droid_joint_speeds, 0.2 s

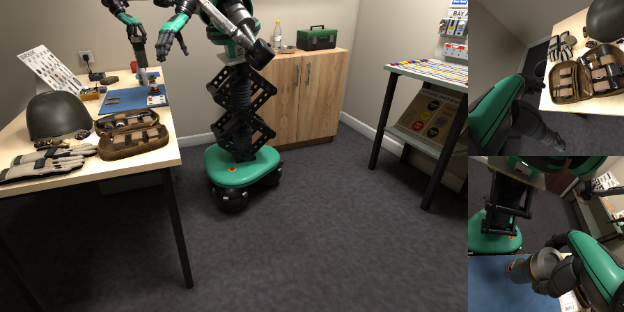R joints 115 17 -105 62 145 -98 -102, 494 -35 1030, 0 0 -100, -84 55 0, 53, tips 15 12 125, 23 80 125, 6 80 126, -10 43 56, -22 42 51. L joints -13 54 57 133 54 -105 33, 347 478 1031, 0 1 -100, -85 -53 -1, 96, tips 15 12 123, 21 -106 124, 4 -106 125, -12 -107 122, -28 -104 102. Torso joints 230. Base. Camera 388 1541 1207, -19 -84 -51, -97 25 -5

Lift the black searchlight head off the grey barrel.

[-0.19, 0.21, 0.15, -0.52, -0.18, 0.17, 0.52, 0.60, 0.000, 0.000, 0.000, 0.000, 0.000, 0.000, 0.000, 0.000, 0.000, 0.000, 0.000, 0.000, 0.000, 0.000, 0.000, -0.01, 0.00, -0.02, 0.00, -0.01, 0.01, 0.00, 0.00, 0.000, 0.000, 0.000, 0.000, 0.000, 0.000, 0.000, 0.000, 0.000, 0.000, 0.000, 0.000, 0.000, 0.000, 0.000, 0.003, 0.000, 0.000, 0.00]
